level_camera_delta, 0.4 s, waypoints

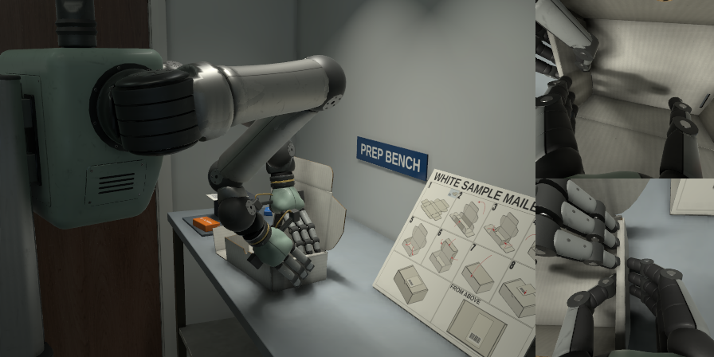R 68 476 1211, 56 71 42, 54 7 -84, 6, tips 0 -12 143, 23 12 146, 0 12 146, -23 12 146. L 56 449 1307, 12 98 -18, -50 22 84, 126, tips 0 76 145, 23 -80 144, 0 -79 144, -23 -79 144. Base. Camera 1391, 0 21 98, 100 0 0

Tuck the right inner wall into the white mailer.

R503501500499501500494t500508497i500497499m500496498r500496499 L489534511513497510496i500536510m500535510r500534509 B500500500
